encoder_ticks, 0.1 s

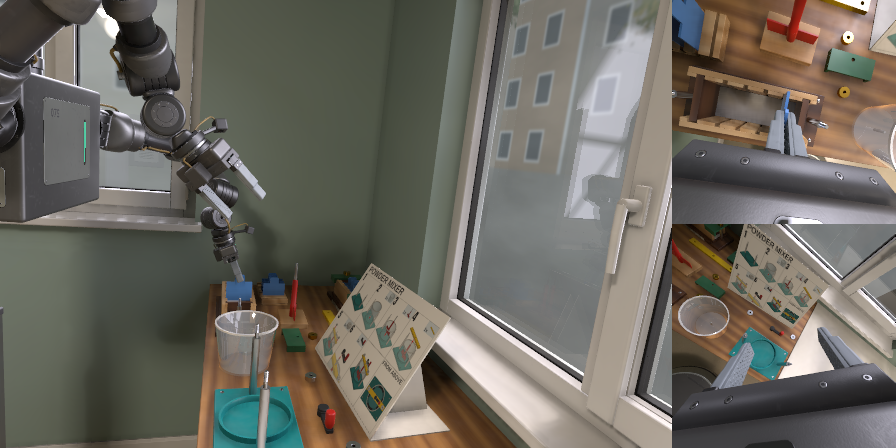R joints 132 24 -122 140 -59 -29 -37, 511 -157 463, 69 16 -70, 65 -58 50, 90. L joints 81 55 -116 115 -48 -38 -33, 488 360 152, 40 4 -92, 12 -99 1, 3. Torso joints 875. Base. Camera 565 -1027 580, 15 97 -16, 99 -14 10
3553,2323,662,3637,1378,1721,1622,90,2972,2671,732,3355,1502,1615,1672,3,875,0,0,2048

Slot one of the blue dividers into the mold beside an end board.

3553,2323,662,3637,1378,1721,1622,90,2964,2670,732,3349,1512,1612,1664,0,875,0,0,2048
